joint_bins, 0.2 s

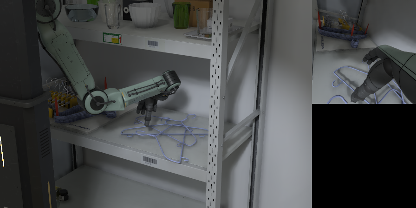R joints 36 19 81 45 -101 -62, 545 -146 86, -12 27 -95, 77 63 8, 108, tips 19 -7 149, 31 119 150, 8 119 150, -14 48 79. Torso joints 674. Base. Camera -1274 -1101 901, 84 41 -35, 44 -90 -1

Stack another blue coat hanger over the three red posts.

121 130 123 112 140 126 238 128 128 128 128 128 128 128 128 128 128 128 128 128 128 128 128
